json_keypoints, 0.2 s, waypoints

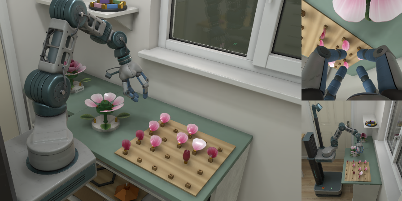R 565 47 176, 13 -41 -90, 98 -11 19, 39, tips 0 -29 158, 30 0 157, 0 30 158, -30 0 157. Base. Camera -369 -664 771, 73 51 -47, 59 -81 4
{"arm": {"points": [550.3, 96.8, 284.0, 536.4, 50.2, 170.3, 594.5, 43.9, 181.3], "thumb": [0.0, -29.0, 157.9], "index": [29.8, 0.0, 157.5], "middle": [0.0, 29.5, 157.7], "ring": [-29.9, 0.0, 157.3]}, "base": [0.0, 0.0, 0.000]}

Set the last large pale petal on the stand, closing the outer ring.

{"arm": {"points": [568.7, 38.5, 268.3, 555.9, -5.7, 153.6, 614.7, -2.6, 161.2], "index": [30.1, 0.0, 157.5], "middle": [0.0, 29.0, 157.7], "ring": [-29.8, 0.0, 157.3]}}
